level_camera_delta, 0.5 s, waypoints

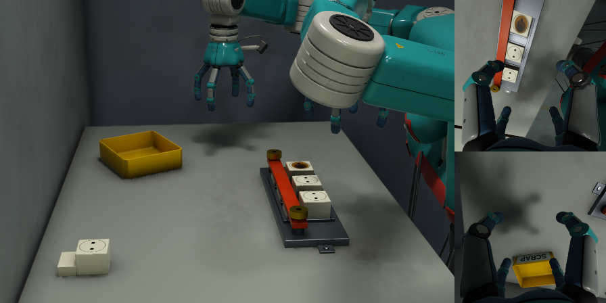R -7 392 1420, 0 100 0, -41 0 -91, 106, tips 0 -59 123, 60 0 123, 0 60 123, -60 0 123. L 199 334 1101, 0 100 0, 39 0 92, 106, tips 0 60 123, 60 0 123, 0 -60 123, -60 0 123. Base. Camera 508, 0 34 94, 100 0 0

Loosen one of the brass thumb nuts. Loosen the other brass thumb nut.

R523505458500573500468t500512500i478500500m500478500r522500500 L478518470500568501469t500488500i479500500m500521500r521500500 B501500502
